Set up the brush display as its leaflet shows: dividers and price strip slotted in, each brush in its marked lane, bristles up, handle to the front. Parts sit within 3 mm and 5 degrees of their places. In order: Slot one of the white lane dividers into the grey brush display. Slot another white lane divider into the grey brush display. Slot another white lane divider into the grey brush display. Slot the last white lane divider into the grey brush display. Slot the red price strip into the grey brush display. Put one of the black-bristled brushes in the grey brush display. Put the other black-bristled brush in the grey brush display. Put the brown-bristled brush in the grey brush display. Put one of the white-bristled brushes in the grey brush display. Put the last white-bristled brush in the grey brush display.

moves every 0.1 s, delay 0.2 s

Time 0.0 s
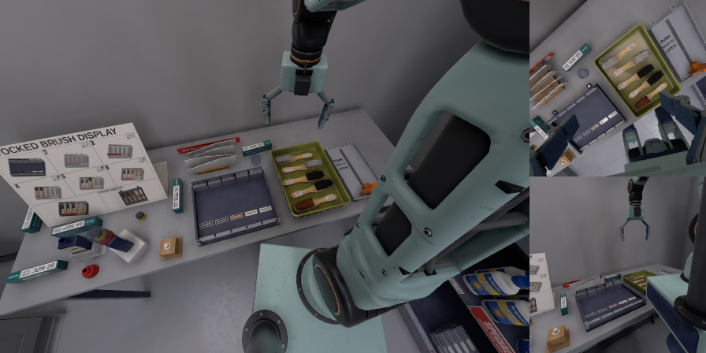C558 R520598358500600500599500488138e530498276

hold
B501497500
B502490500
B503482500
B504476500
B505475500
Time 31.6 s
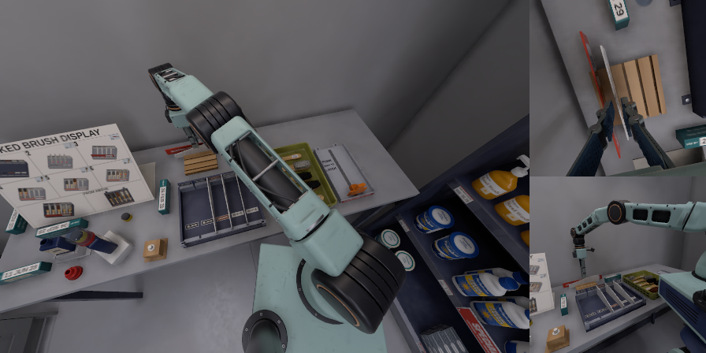C558 R424653392501600500526499403016e475566323

R498509500500501501500
R498517500
R499521500
R499517500
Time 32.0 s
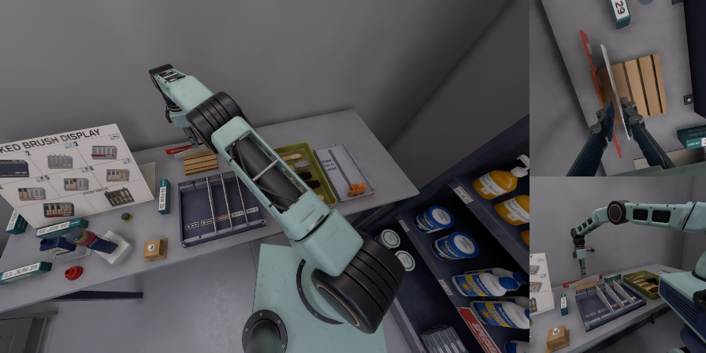C558 R424656392500600500525500403016e475567324

R500510500
hold
R500500500
R500500500500500500484
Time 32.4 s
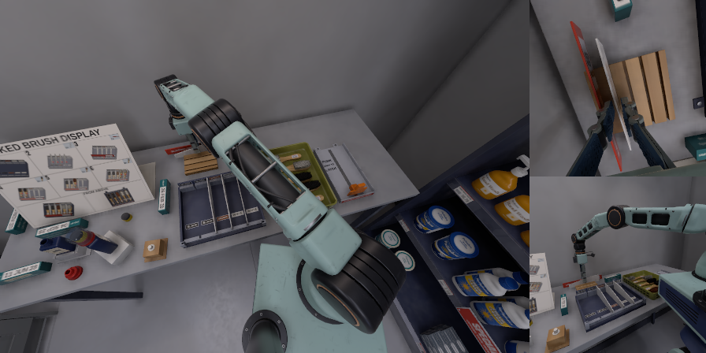C558 R423662392500600500525500403016e474570324

hold
hold
hold
hold
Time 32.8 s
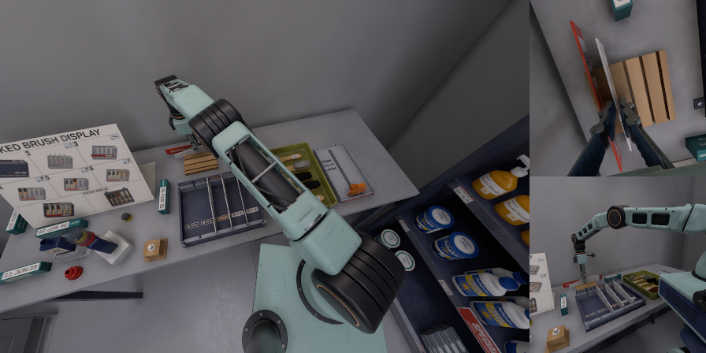C558 R423662392500600500525500403002e474570324

hold
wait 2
R500486500
R500471500
R500462499
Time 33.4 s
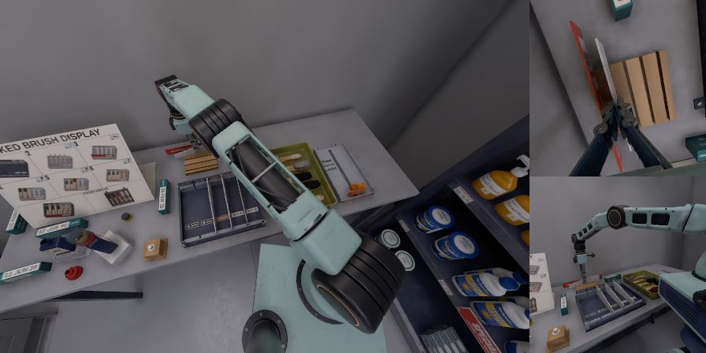C558 R424661392500600500525500403002e474569324

R501463497500498500500
R502470488500493500500
R504478478500487500500
R504486472500483500500
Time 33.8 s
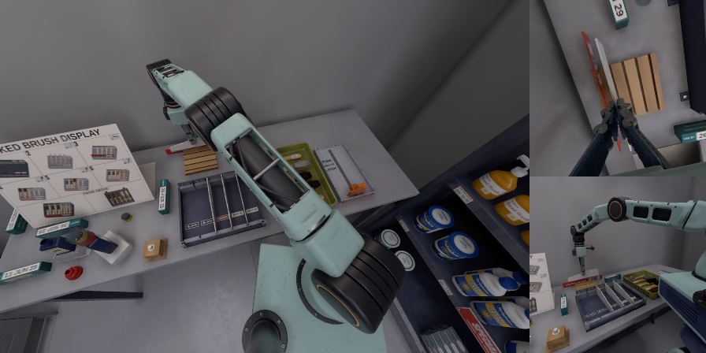C558 R424646391499600500527501404002e476557321

R505490471500482499500
R505494471499482499500
R505495471499482499500
R506496471499481500500
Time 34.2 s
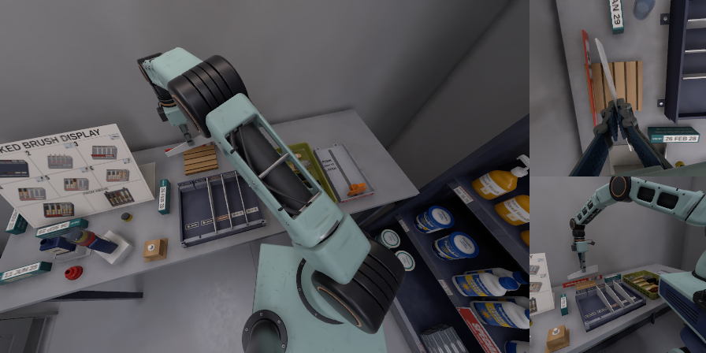C558 R425640380499600501550501414002e478541313

R505496470500482500500
R505497470500482500500
R505498471499482499500
R506498472499482499500
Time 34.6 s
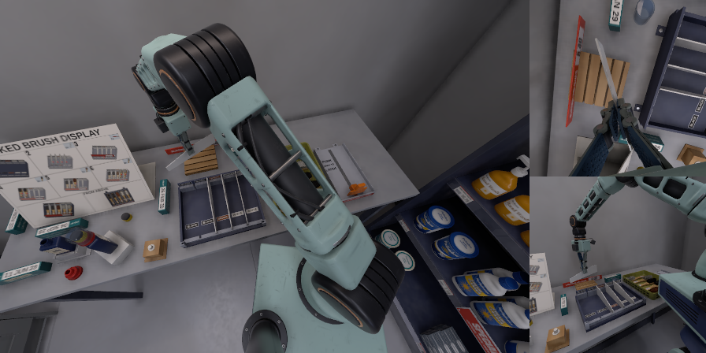C558 R427639367499600501572501431002e481530306

R505498471500482500500
R506499470500482500500
R506499471499482500500
R505500472499482500500
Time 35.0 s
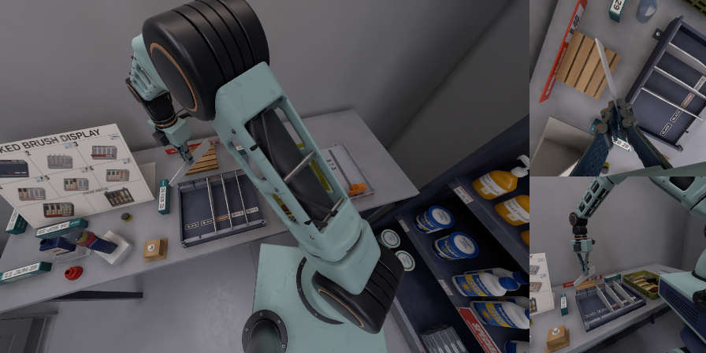C558 R430638354499600501588501453002e485523300

R505500471500482499500
R505500470500481499500
R506500471499482500500
R506502471499482500500
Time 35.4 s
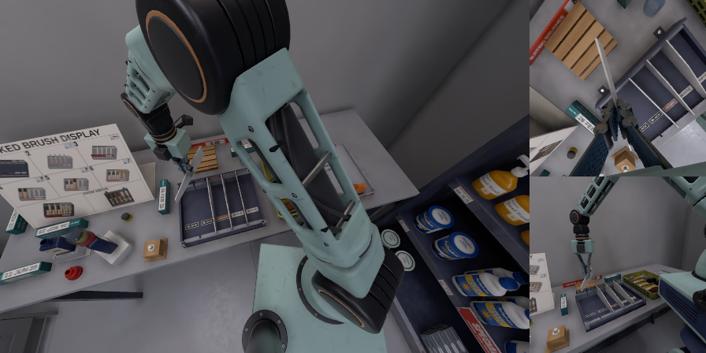C558 R432638341500600501598500479002e489517295

R506503472500482500500
R504505471500482500500
R505508472499483500500
R504513479499487499500
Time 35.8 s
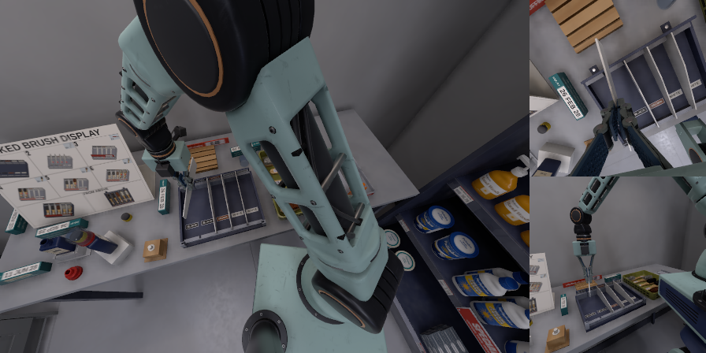C558 R434639328499600500600501507002e492513291

R503516486500491500500
R501511492500495500500
hold
hold
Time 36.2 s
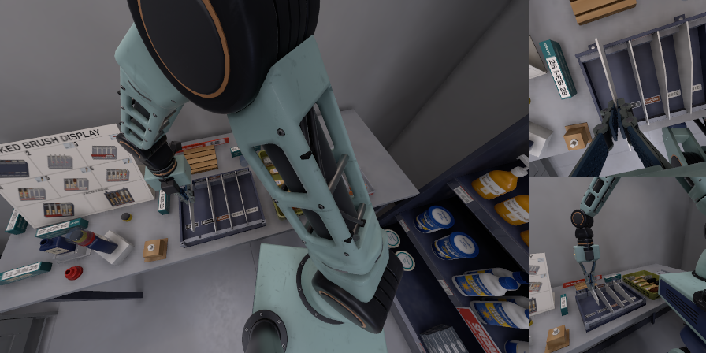C558 R436645320500600500597500525002e492513290

R500500501
hold
hold
R499507500
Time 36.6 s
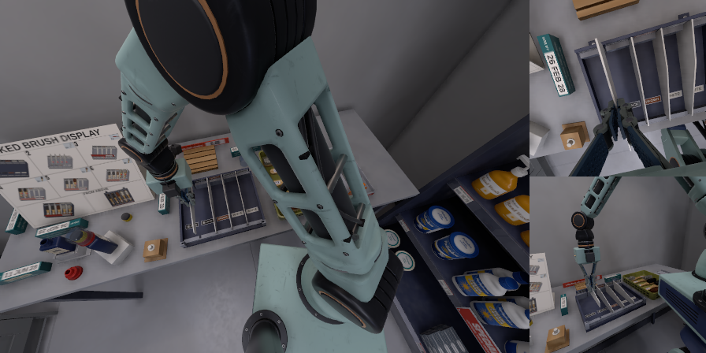C558 R436645320500600500597500525002e492514291

R499514500
R499516501
R500515501
R499514501
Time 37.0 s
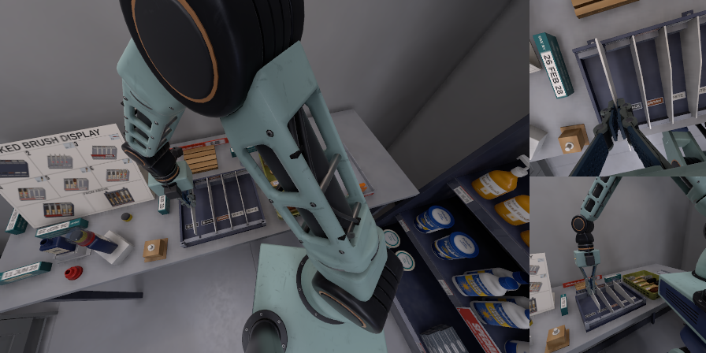C558 R436650320500600500597500525002e489516292

R500514501
R499512501
R499512501
R499511501
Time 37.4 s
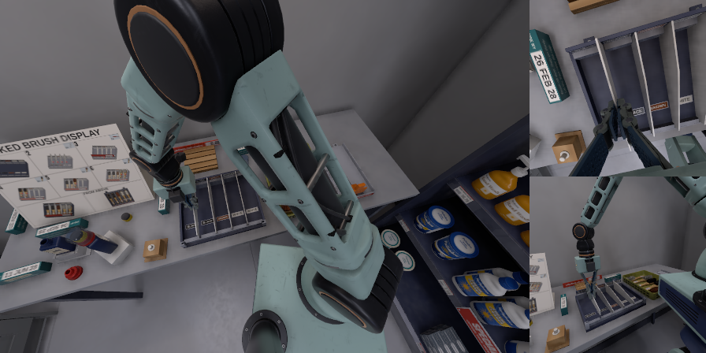C558 R435655320500600500597500525002e486519294

R500510501500500500510
R500507501
R500503500
hold
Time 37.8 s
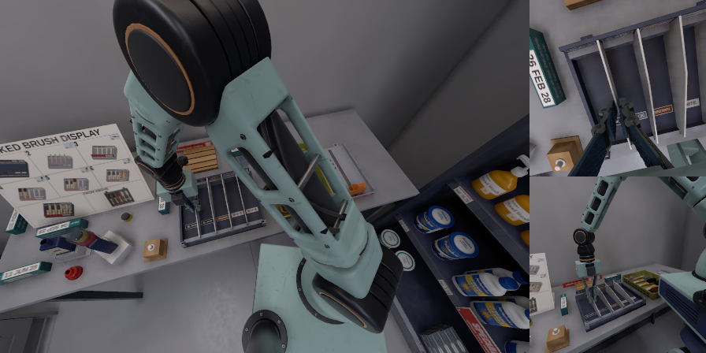C558 R436660321500600500597500525016e484521295

hold
hold
hold
R500485500
R500471501
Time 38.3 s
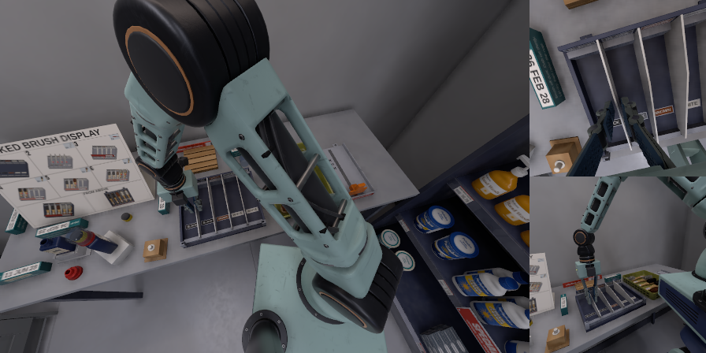C558 R435660321500600500597500525016e484521295

R500468506500497500500
R500474514500492500500
R499483524499487500500
R500491531499483500500
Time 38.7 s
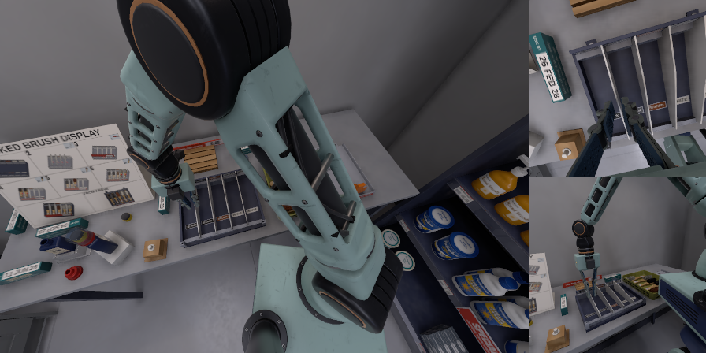C558 R435649323499600500596500528016e490516294

R500496535500481500500
R500498535500481500500
R499499534500482500500
R500500536500481500500
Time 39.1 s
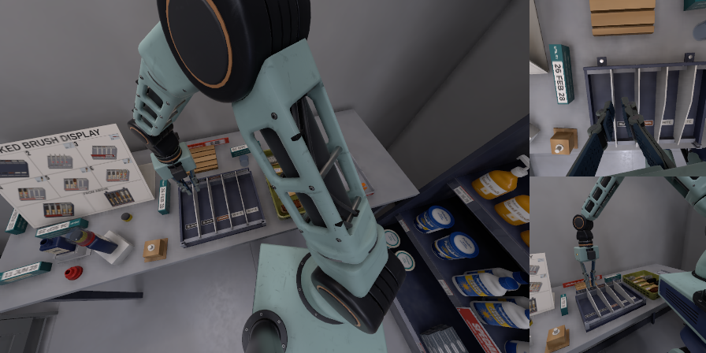C558 R435645336499600500585501552016e493519302

R499501534500481500500
R499502535501481500500
R499502534501481500500
R500502535501482500500
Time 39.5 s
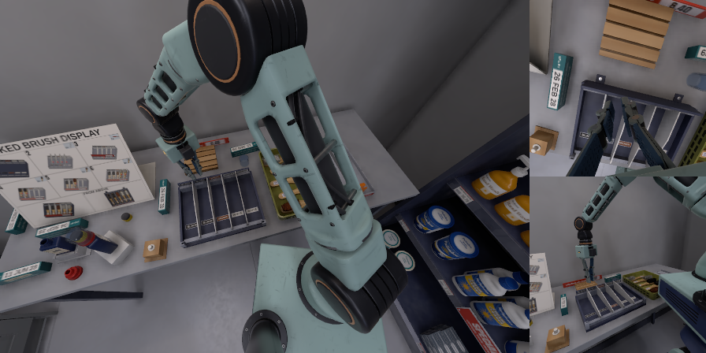C558 R435645351500600499567501574016e494525311

R499502534500482501500
R500503535500481501500
R500504535501481500500
R499504535501481500500
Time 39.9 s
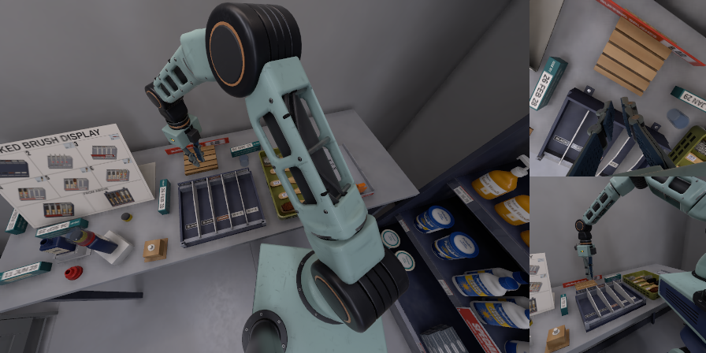C558 R435646366500600499543501590016e495534320

R499504534500481500500
R500505535500481500500
R500506535501481501500
R499507535501481501500
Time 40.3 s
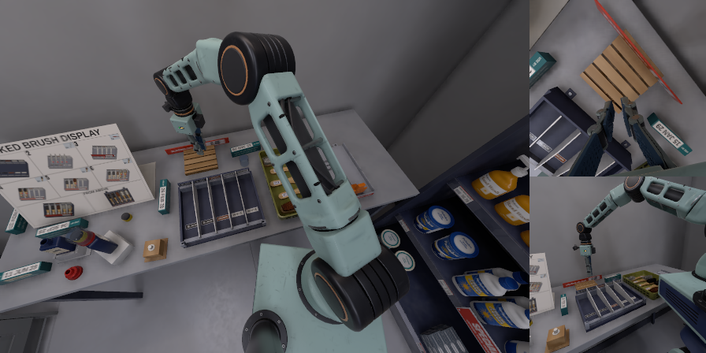C558 R435647382501600499515501599016e494546328

R499509535501482500500
R499513534501482500500
R499517525500486501500
R499518517501491501500
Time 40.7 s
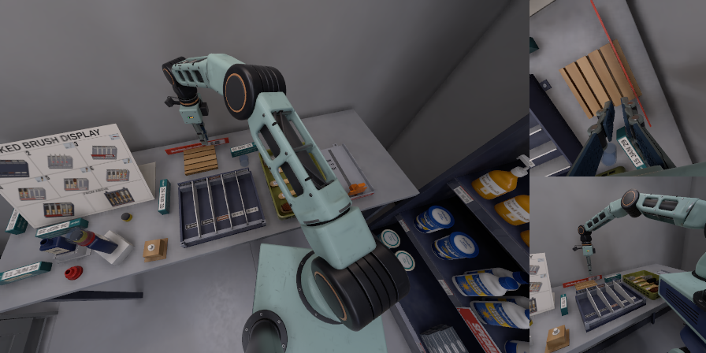C558 R435651397500600499487501599016e491563334

R499511509501495500500
hold
R500500501
hold
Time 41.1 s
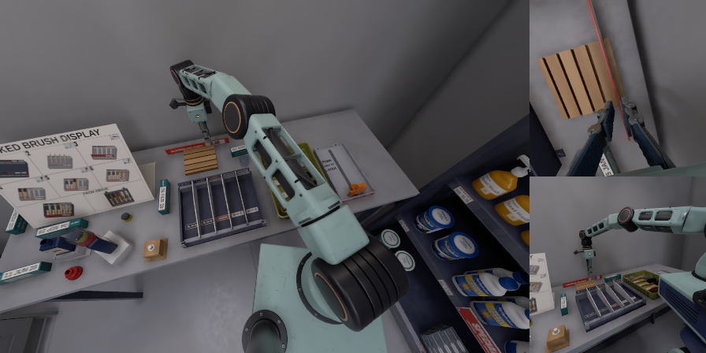C558 R435656403500600499475501597016e488573335

R499502501
R497508500501500500500
R496516499
R497520499
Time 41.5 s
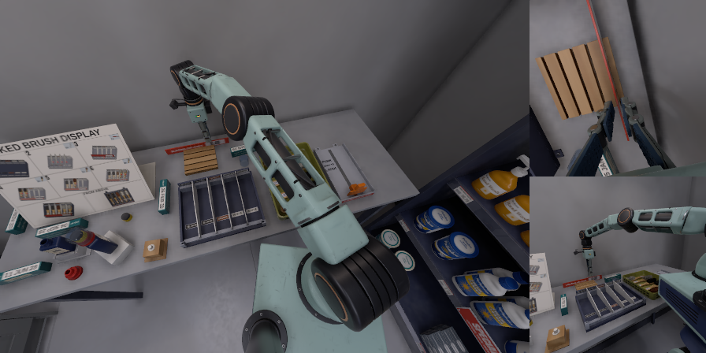C558 R434657403500600500475500597016e488573335

R499519500
R499511501
hold
hold
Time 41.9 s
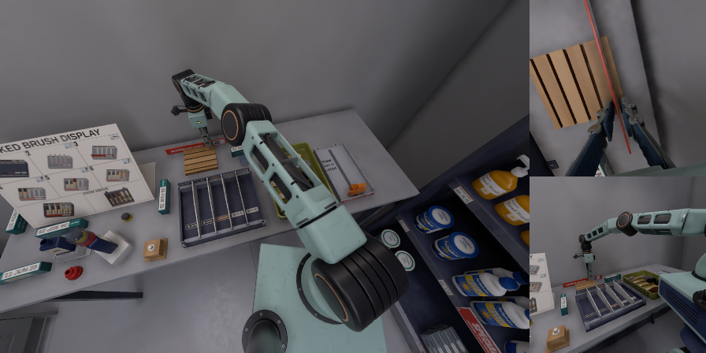C558 R434665403500600500475500597016e487578335

R500501499500500500484
hold
hold
hold
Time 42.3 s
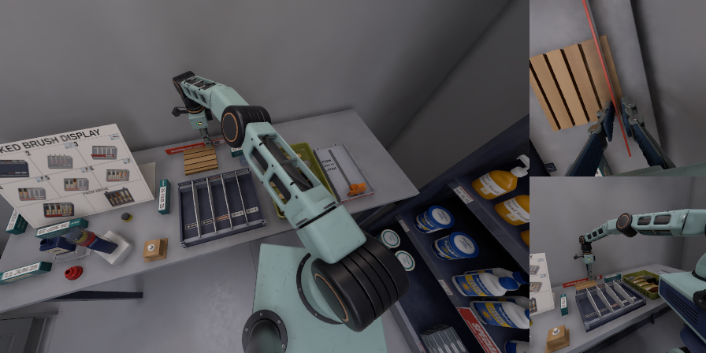C558 R434665403500600500475500597014e487578335

hold
hold
hold
hold
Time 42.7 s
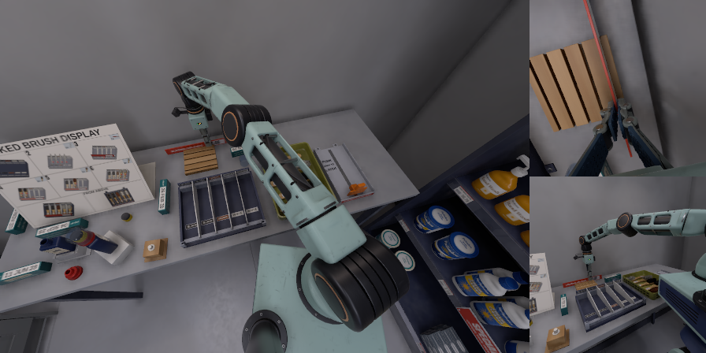C558 R434665403500600500475500597003e487578335

R500486501
R500472500
R500462499
R501465497
R505472488
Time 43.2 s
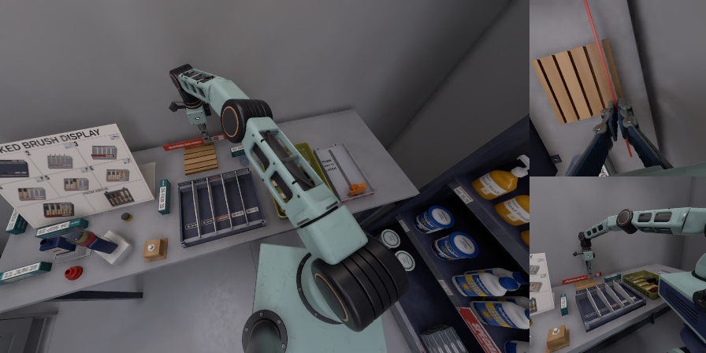C558 R433655403500600501475499597003e488571335

R510479477
R515484467e528443492
R518488458e529445488
R520491451
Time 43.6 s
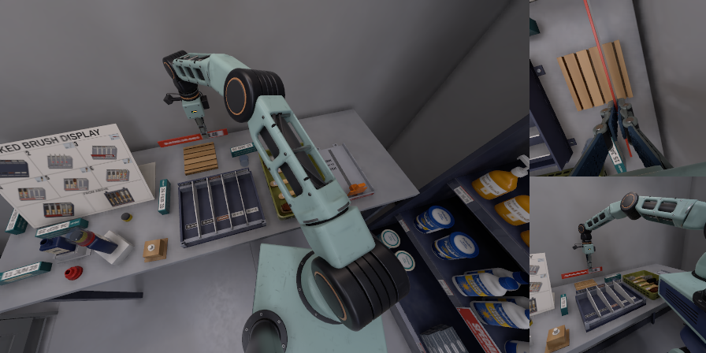C558 R437645394500600501475499597003e496551332

R520494449
R520496449
R521497449
R521497450
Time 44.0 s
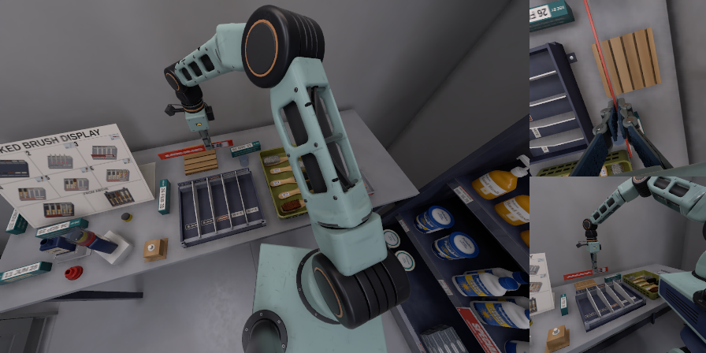C558 R446642373500600502475498597003e506530323

R521497450
R521498450
R520499451499499500500
R520499450
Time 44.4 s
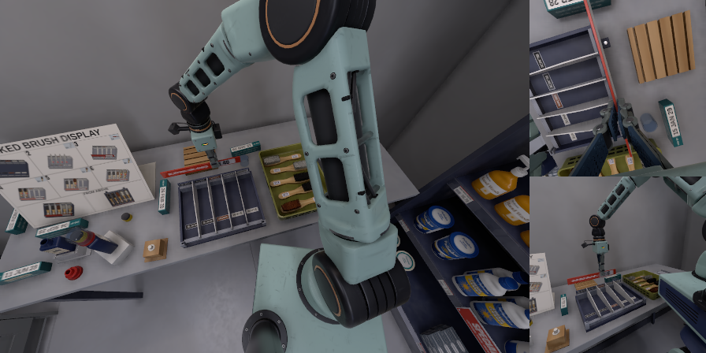C558 R455641351499600501475499597003e512517311

R520499451
R520501451
R520502450
R521503450
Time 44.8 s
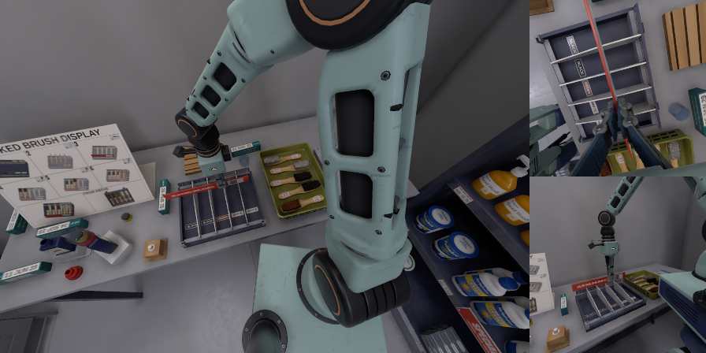C558 R463641329499600501475498597003e516507298

R521505451
R518509457
R514514465
R509519478
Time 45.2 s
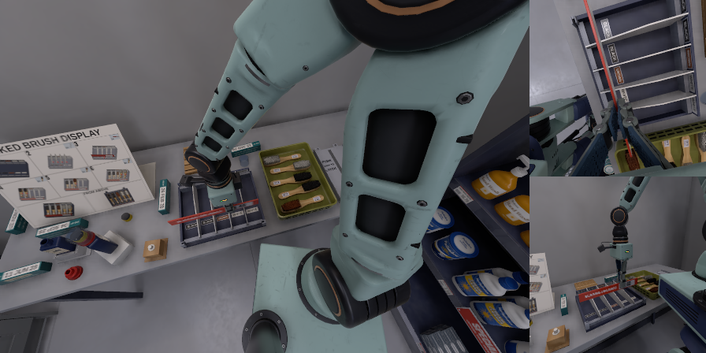C558 R472643308499600501475498597003e519502286

R504524490
R500520498
R499509500
R500501500
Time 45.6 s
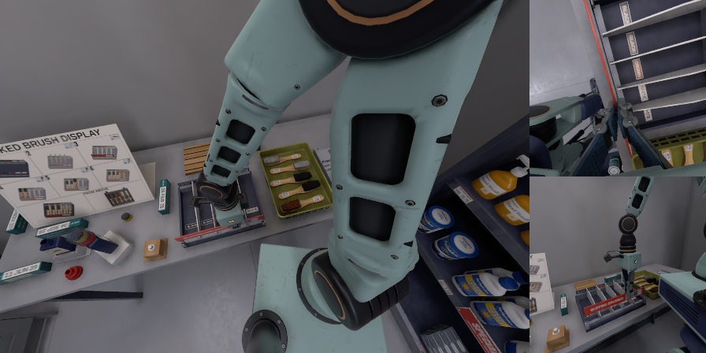C558 R474652302500600500475500597003e513505290

hold
hold
R500501499499500501500
R501502498499500503500
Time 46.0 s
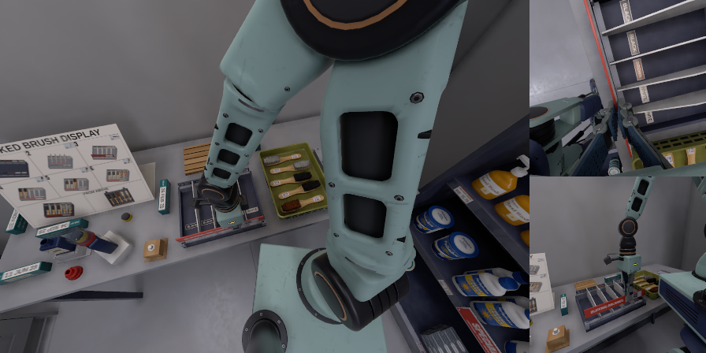C558 R474653302500600500475499597003e513505290

R502506499499500503500
R502509499499500503500
R502508500499500502500
R503505501
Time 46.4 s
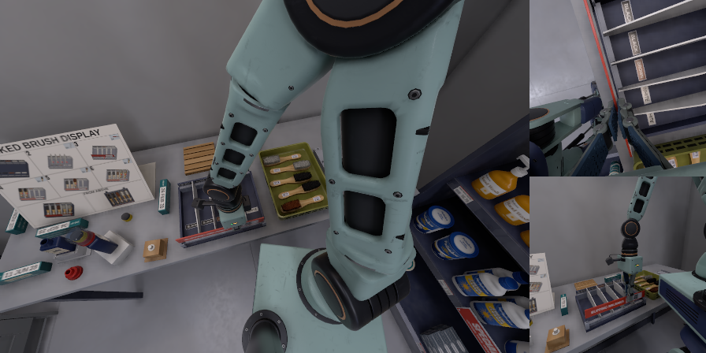C558 R475655302495600499475500597003e513506292

R502505501500500498500
R500507500501500496500
R499509499501500496500
R500509500501500498500
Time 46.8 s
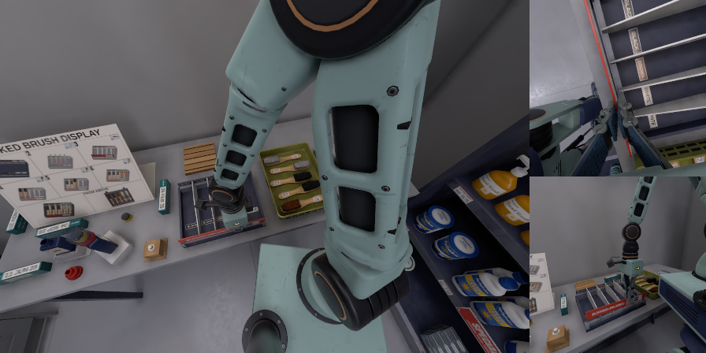C558 R475658302498600499475500597003e510507294

R500510500501500498500
R500510500
R500506500
hold
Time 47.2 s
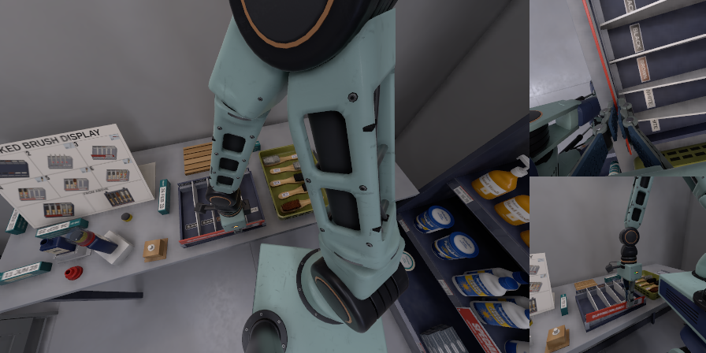C558 R475661302499600500474500597003e505509295

hold
R501504500500500499510
hold
hold
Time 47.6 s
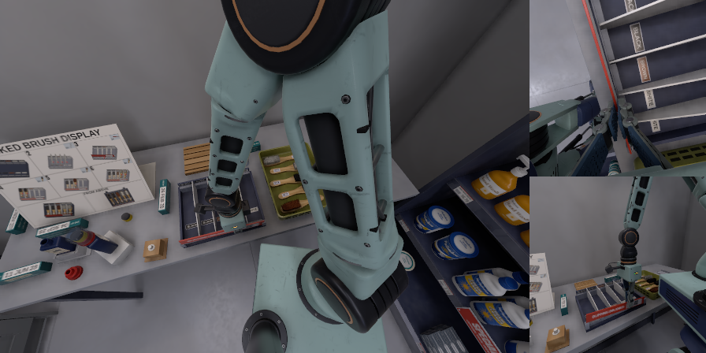C558 R475662302499600500475500597006e504509295

hold
hold
hold
hold
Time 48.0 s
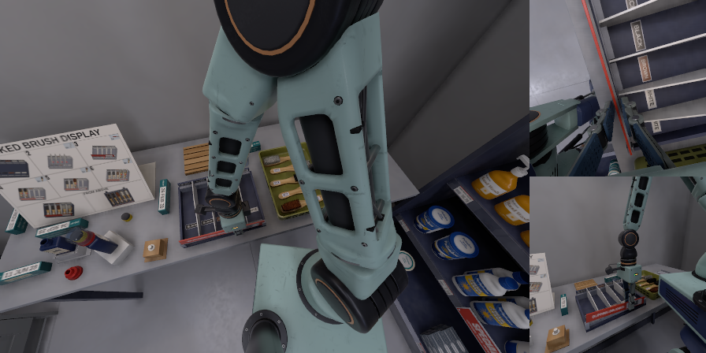C558 R475662302500600500474500597016e504510295

hold
R499496500499500503500
R499493500498500505500
R501492500498501506500
R500494501498501505500
R499496501499500503500
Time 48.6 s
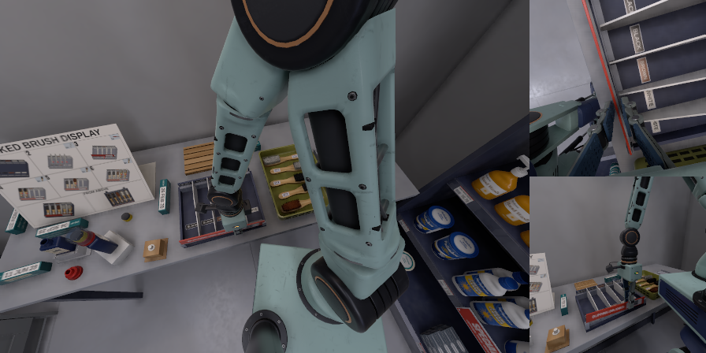C558 R475660302495600498475500597016e509508296

R500499500
hold
R500501500500500500484
R500500500
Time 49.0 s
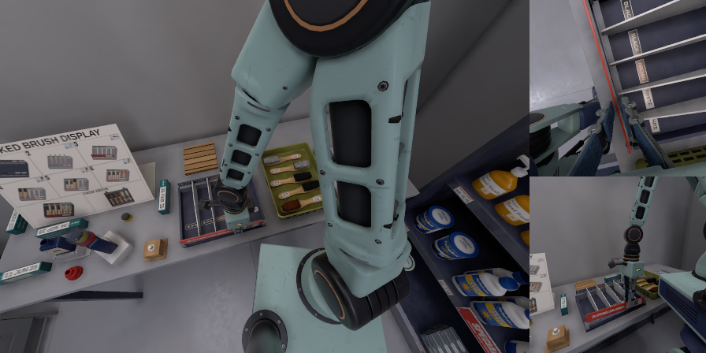C558 R475659302491600497475500597016e512508297

hold
hold
R500499500
R500495500500500498500
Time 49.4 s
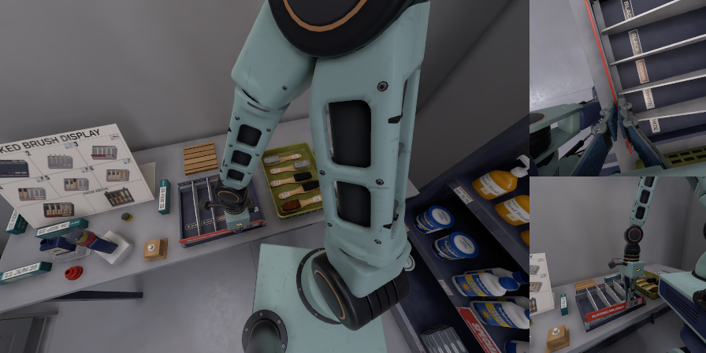C558 R475659302491600498475500597003e512508296

R500490500501500497500
R500492500501500498500
R500497500
hold
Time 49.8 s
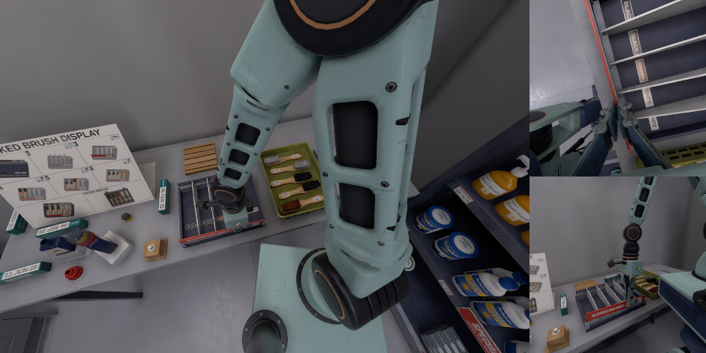C558 R475656302494600499475500597003e513506294

hold
R500501500500500498500
R500503500499500497500
R500505500500500497500
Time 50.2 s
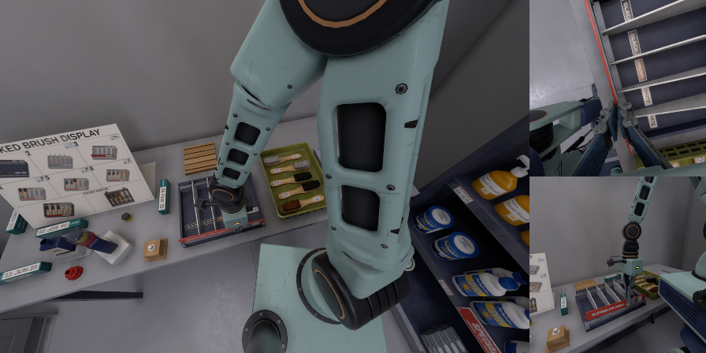C558 R475656302494600498475500597003e513506294

R500505500501500497500
R500506500
R500508500500500499500
R500509500
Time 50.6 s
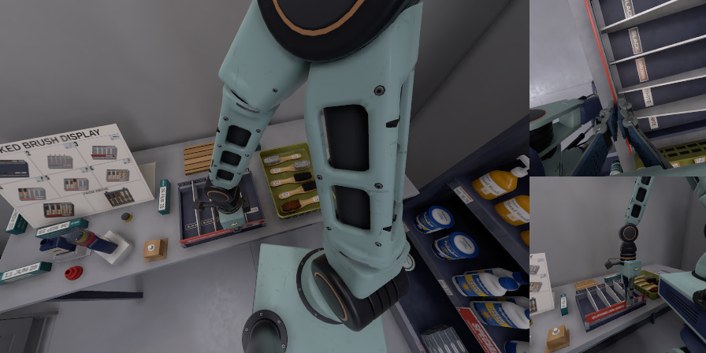C558 R474658302499600499475501597003e509508295

R500508500
hold
hold
R501502500500500500510
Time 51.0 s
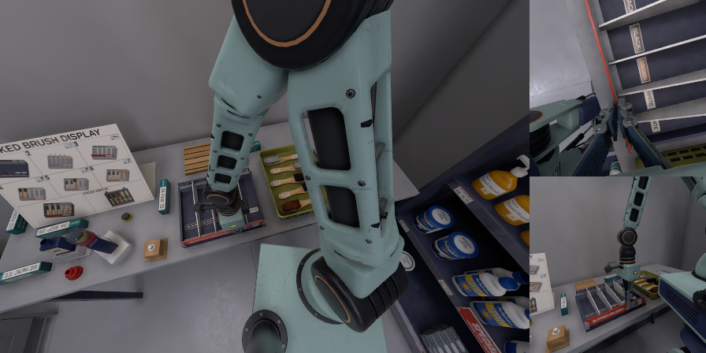C558 R474661302500600498475502597003e506510297

hold
hold
R499499500
hold
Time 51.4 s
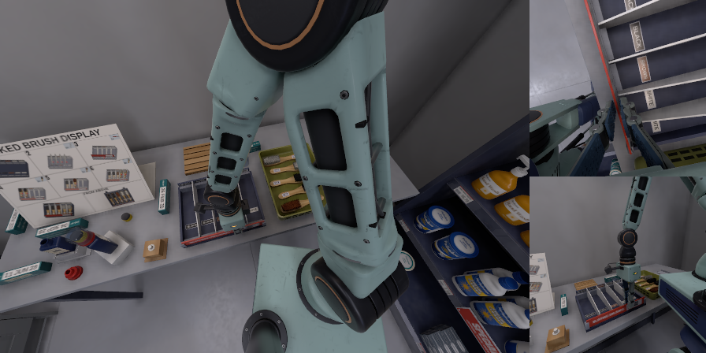C558 R475662302500600498475502597016e505510297

hold
hold
R500485500
R500471500500501500500
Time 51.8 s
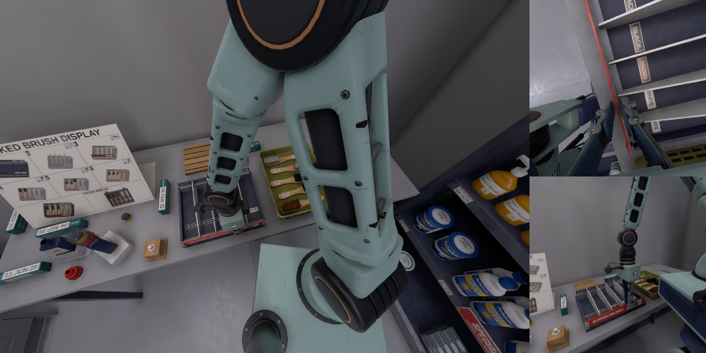C558 R474662302500600498475502597016e505510297

R502470503500505500500
R502476507499509501512
R503484512499514501500
R505490514500518501500
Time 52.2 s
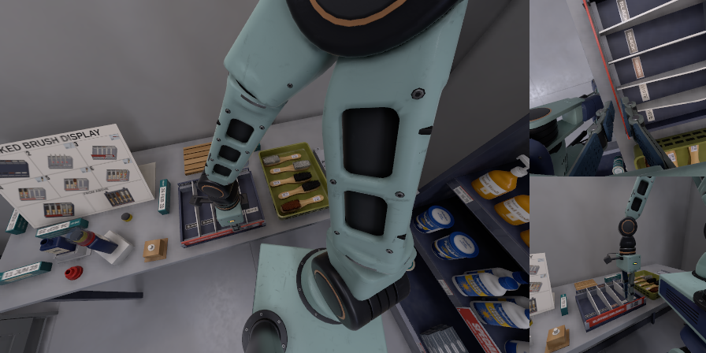C558 R475650304499600499482501598016e516504290

R505495514500519502500
R505496514500519502500
R506497514500519502500
R506497513500519501500
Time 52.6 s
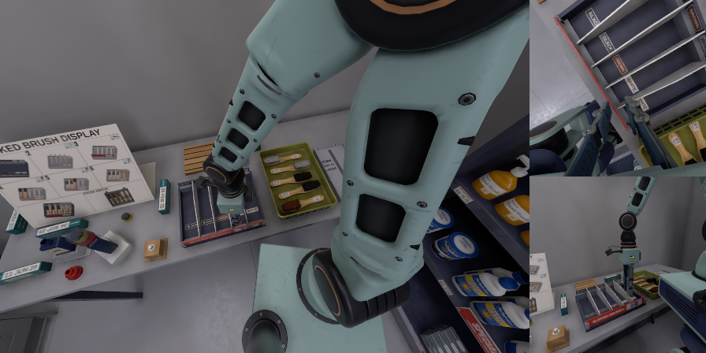C558 R477647310496600499510501600028e520502288

R506498513501519501500
R507499513501519501500
R507499512501519502500
R507499513501519502500
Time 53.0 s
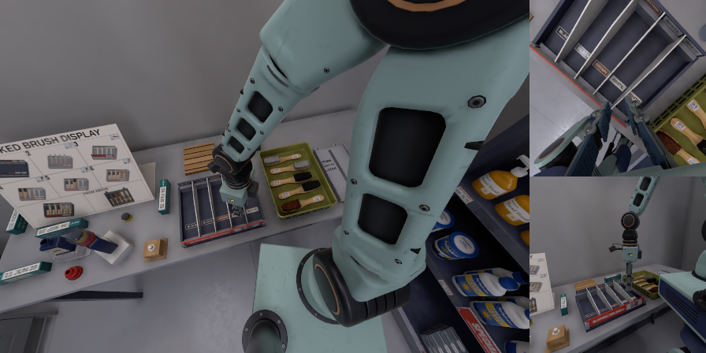C558 R480646315494600501538501593028e521502287

R507499513501519501500
R507499513501519501500
R508499512502519501500
R508499512502519501500
